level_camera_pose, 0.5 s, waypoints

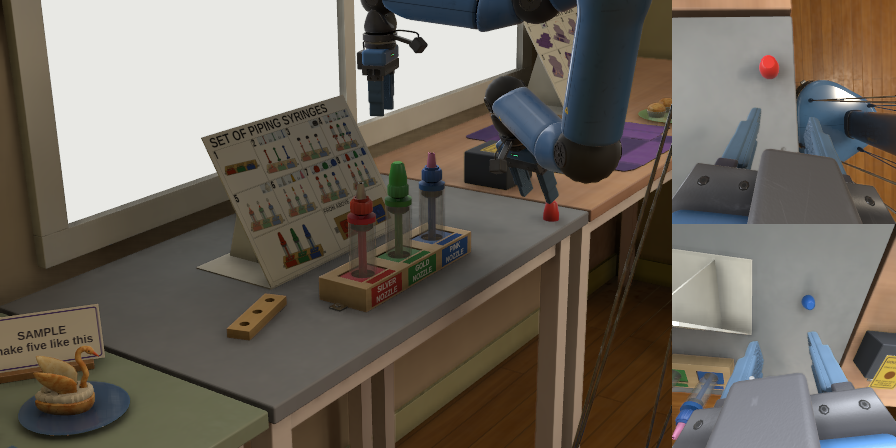R 78 478 2113, 0 100 -1, 35 0 94, 54. L 369 611 1927, 34 90 28, 64 0 -77, 53. Base. Camera 1554, -1 33 95, 100 3 0
R520619778500600499535500594054 L592653732534590528564500423053 B500500500

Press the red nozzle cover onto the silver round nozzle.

R519619778500600499535500594054 L592653731533590528563500423053 B532464500
